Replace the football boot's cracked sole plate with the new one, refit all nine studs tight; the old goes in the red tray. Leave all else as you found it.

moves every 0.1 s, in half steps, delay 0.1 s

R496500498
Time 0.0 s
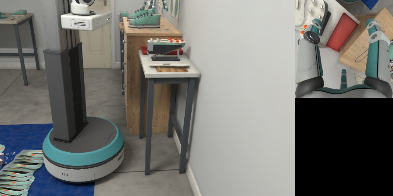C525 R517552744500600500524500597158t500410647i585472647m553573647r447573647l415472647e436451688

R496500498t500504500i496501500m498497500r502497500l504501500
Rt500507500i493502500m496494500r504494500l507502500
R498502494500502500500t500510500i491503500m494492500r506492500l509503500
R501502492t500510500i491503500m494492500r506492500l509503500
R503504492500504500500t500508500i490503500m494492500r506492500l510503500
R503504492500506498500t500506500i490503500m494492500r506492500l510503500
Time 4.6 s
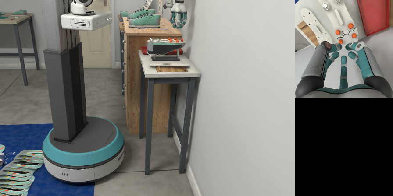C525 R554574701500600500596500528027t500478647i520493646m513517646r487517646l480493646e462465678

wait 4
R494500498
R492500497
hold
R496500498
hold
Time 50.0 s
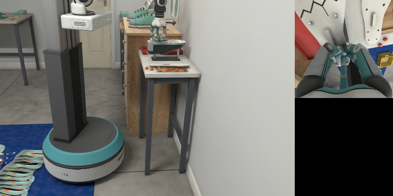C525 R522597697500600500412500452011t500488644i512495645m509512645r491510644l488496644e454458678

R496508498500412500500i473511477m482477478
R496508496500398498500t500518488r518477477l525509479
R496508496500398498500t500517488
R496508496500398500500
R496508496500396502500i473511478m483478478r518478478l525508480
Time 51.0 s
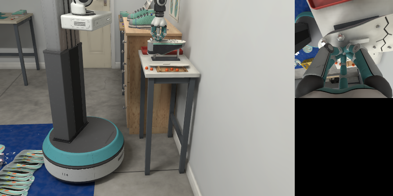C525 R522596696500600500560500420008t500489643i511494644m508510644r492509644l490496643e453458678

R498504496500396500500
R498504498500396500500
R498504498500396500500
R498504498500396500500
R498504498500396500500
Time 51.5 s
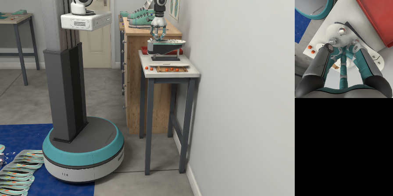C525 R522596696500600500600500504008t500489643i511494644m508509644r492509644l490496643e453458678

R498504498500396500500
R498504498500396500500
R498504498500398500500
R498504498498398500500
R498504498498396500500
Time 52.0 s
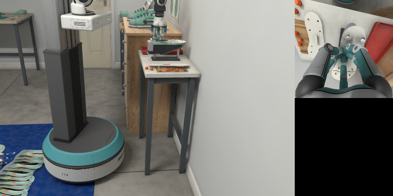C525 R522596696500600501553499585008t500489643i511494644m508510644r492509644l490496643e453458677

R496504498500396500500
R496504498500396500500
R496504498500396500500
R496504498500396500500t500516489i475511479l524508481
R496504498500396498500
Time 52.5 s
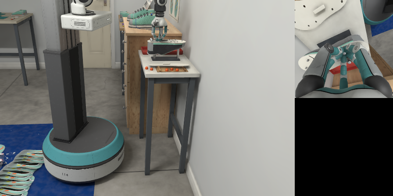C525 R522596696500600501460499592008t500489643i511494644m508510644r492509644l490497643e454458677

R496504498500396498500
R496502498498422500500t500514491i478510482m485481483r515481483l521507484
R496498498498464500500t500505497i489506493m492491493r508491493l510503494
R496494498500518500500t500496502i502502500m500501500r500502500l498499501
R496494498500568498500t500494503i506500502m502505502r498505502l494498503
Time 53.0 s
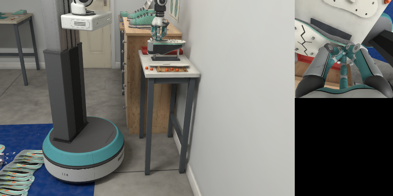C525 R522596696500600500410500543008t500488644i511494644m508510644r492509644l489496644e453458678

R496494498500596498500t500493503i507500503m503506503r497505503l494498503
R496498498500602500500t500496501r497504502
R498500498500602500500i502500501m501502501r499502501
R498502498500602500500
R498500498500602500500
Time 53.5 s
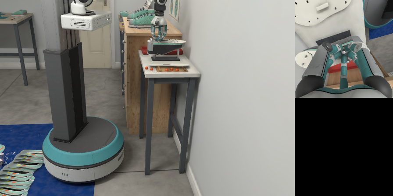C525 R522595696500600500468500595021t500482646i517494647m511515647r489515647l484494646e453457677

R498500498500602500500
R496500498500602500500
R496502500502602500500
R498502500502602500500
R498500498500602500500
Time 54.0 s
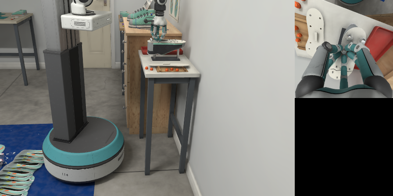C525 R522595696500600500560500580021t500482646i517494647m511515647r490515647l484494646e453457677

R496500498500602500500
R496500498500602500500
R498500498500602500500
R498500498500602500500
R496502498500604500500
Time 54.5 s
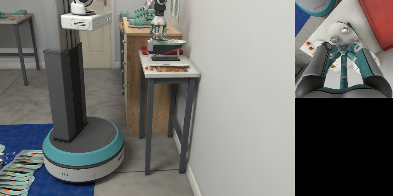C525 R522595696500600500599500486021t500482646i517494647m511515647r490515647l484494646e453457677

R496500498500604500500
R498500498500602500500
R498500498500602500500
R496502498500602500500
R496500498500602498500
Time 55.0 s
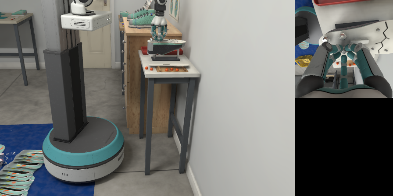C525 R522595696499600500544500410021t500482646i517494647m511515647r490515647l484494646e453457677

R496500498500602498500
R498500498500602500500
R498500498500602500500
R498502498500602500500
R496502500500602500500
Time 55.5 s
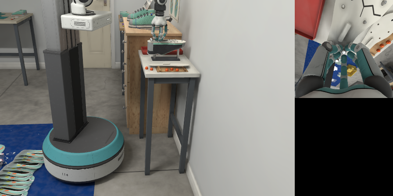C525 R522595696500600500459500409021t500482646i517494647m511515647r490515647l484494646e453457677

R496504498500596500500t500501501i498501500m499498500r501498500l501501500
R496506498500558500500t500504501i496501500m498497500r502497500l503501500
R498510498500512500500t500502499i496501498m498497498r502497498l503501498
R498508498500460498500t500510495i485505492m491487492r509487492l515505492
R496504498500418498500t500505497i491502496m495493496r505493496l508503496
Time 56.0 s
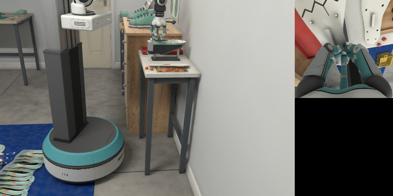C525 R522597696500600500415500447015t500484646i514496646m509513646r491512646l486495646e453458678

R496502500500400500500
R496504500500396500500t500503499m497495498
R496504498500396500500i492501496
R496504498500396500500r504496497
R496504498500396502500
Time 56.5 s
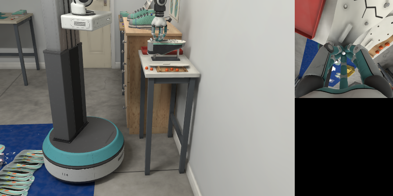C525 R522596696501600500482500402011t500486646i514496647m507511646r492511646l487495646e453458678

R496504498500396502500m498495497
R496506498500394500500
R496504498500394500500
R496504498500396500500r504497498
R496506498500396500500i491501495
